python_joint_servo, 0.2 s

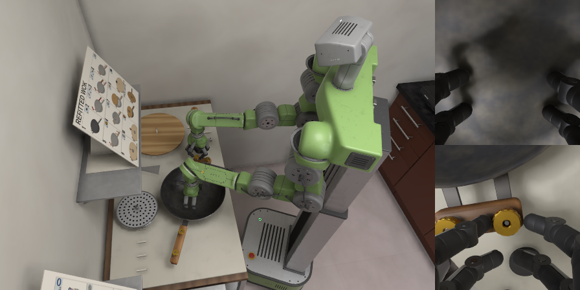R joints -19 1 76 16 37 -114 58, 535 -46 103, 0 0 -100, 100 -4 0, 28, tips 18 -22 147, 18 23 147, -18 12 144, -18 -12 144. L joints -4 -20 84 19 31 -101 133, 491 166 30, 0 1 -100, 13 -99 -1, 70, tips 18 43 147, 18 -43 147, -18 -43 147, -18 43 146. Torso joints 779. Base. Camera 200 825 1327, 16 -61 -78, -96 -29 2
right.servo_j([-0.324, 0.010, 1.330, 0.282, 0.652, -1.985, 1.017])
right.gripper.move(0.028)
right.move_thumb(0.018, -0.022, 0.147)
right.move_index(0.018, 0.023, 0.147)
right.move_middle(-0.018, 0.012, 0.144)
right.move_ring(-0.018, -0.012, 0.144)
left.servo_j([-0.078, -0.341, 1.473, 0.336, 0.541, -1.765, 2.325])
left.gripper.move(0.070)
left.move_thumb(0.018, 0.043, 0.147)
left.move_index(0.018, -0.043, 0.147)
left.move_middle(-0.018, -0.043, 0.147)
left.move_ring(-0.018, 0.043, 0.146)
torso.move(0.779)
base.move(0.000, 0.000, 0.000)

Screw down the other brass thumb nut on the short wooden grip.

right.servo_j([-0.323, 0.078, 1.230, 0.331, 0.671, -2.017, 0.515])
right.gripper.move(0.030)
right.move_thumb(0.018, -0.023, 0.147)
right.move_index(0.018, 0.024, 0.147)
right.move_middle(-0.018, 0.021, 0.146)
right.move_ring(-0.018, -0.021, 0.146)
left.servo_j([-0.075, -0.341, 1.445, 0.339, 0.530, -1.734, 2.309])
left.gripper.move(0.071)
left.move_index(0.018, -0.043, 0.146)
left.move_middle(-0.018, -0.048, 0.147)
left.move_ring(-0.018, 0.047, 0.147)
